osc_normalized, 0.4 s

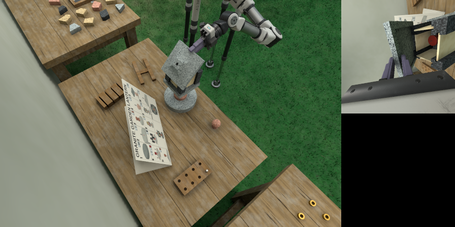R 686 -294 379, 48 -82 -32, -17 27 -95, 20. Base. Camera 1342 -465 1042, -46 5 -89, 11 99 0

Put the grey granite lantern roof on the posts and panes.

[-0.031, 0.051, -0.079, -0.150, -0.098, -0.008, 1.00, 0.000, 0.000, 0.000]
